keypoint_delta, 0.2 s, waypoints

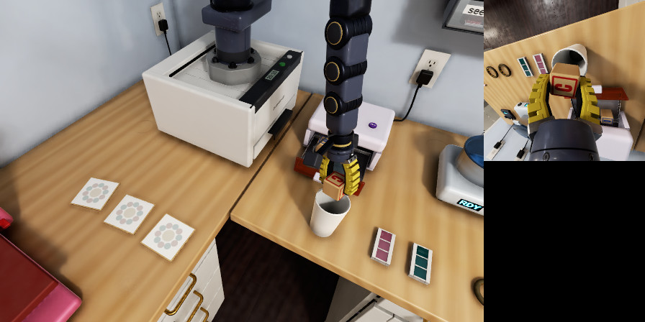R 199 434 346, 14 95 -27, -62 29 73, 38. Camera 605, 0 73 68, 100 0 0

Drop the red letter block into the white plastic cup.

R504505492483509520503495496
